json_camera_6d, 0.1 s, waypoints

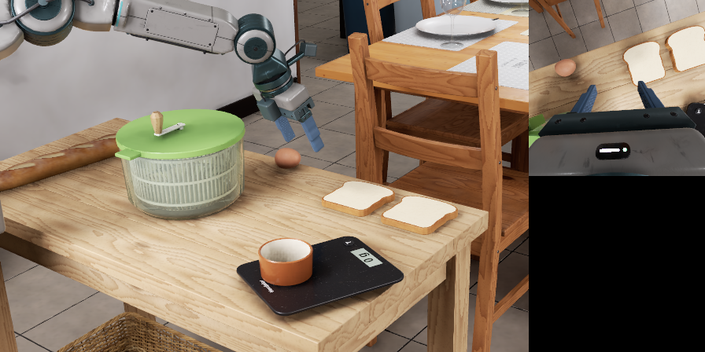R 70 -69 1631, 39 75 54, 59 25 -77, 75. Camera 689, -6 -92 -39
{"arm": {"position": [0.070, -0.069, 1.631], "rotation": [0.708, -0.619, 0.340, 0.585, 0.246, -0.773], "gripper": 0.075}}

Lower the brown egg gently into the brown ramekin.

{"arm": {"position": [0.062, -0.083, 1.661], "rotation": [0.676, -0.637, 0.371, 0.626, 0.229, -0.746], "gripper": 0.075}}
